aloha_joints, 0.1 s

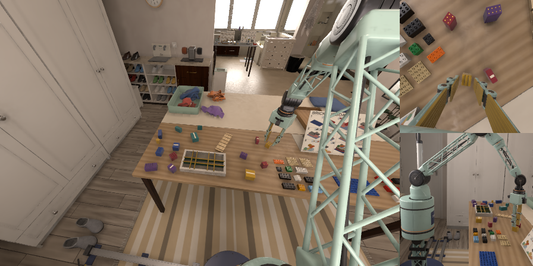R joints 14 49 97 0 35 -151, 826 -205 70, 0 0 -100, 69 72 0, 48. Torso joints 147. Base. Camera 63 221 783, 73 10 -67, 13 -99 0
[0.253, 0.851, 1.686, 0.001, 0.605, -2.630, 0.27, 0.147, 0.000, 0.000, 0.000]

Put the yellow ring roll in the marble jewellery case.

[0.253, 0.867, 1.683, 0.001, 0.593, -2.666, 0.27, 0.147, 0.000, 0.000, 0.000]
